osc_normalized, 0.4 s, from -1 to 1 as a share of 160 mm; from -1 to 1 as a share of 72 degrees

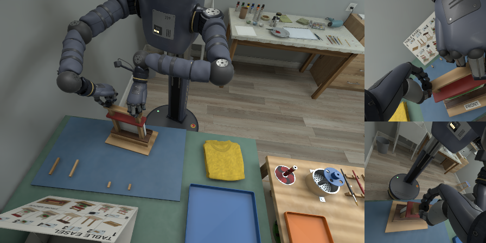R 539 -60 297, 0 -1 -100, -97 24 0, 19, tips 16 31 123, 23 64 124, 6 66 125, -10 40 62, -21 39 56. L 517 80 296, 0 0 -100, -97 -24 0, 21, tips 16 -29 124, 24 -64 125, 6 -65 125, -10 -40 63, -21 -40 56. Base. Camera 920 458 922, -57 -22 -80, -43 90 6

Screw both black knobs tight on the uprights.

[-0.002, 0.006, -0.005, 0.001, -0.007, -0.591, 0.90, -0.003, -0.023, 0.015, 0.005, 0.016, 0.006, -0.003, 0.011, 0.008, 0.001, 0.006, -0.014, -0.005, 0.003, -0.015, -0.007, 0.001, -0.007, -0.004, 0.002, -0.602, 0.88, -0.005, -0.004, 0.002, -0.004, 0.011, 0.002, 0.000, 0.000, 0.000, 0.000, 0.000, -0.017, -0.002, 0.001, -0.010, 0.000, 0.000, 0.000]
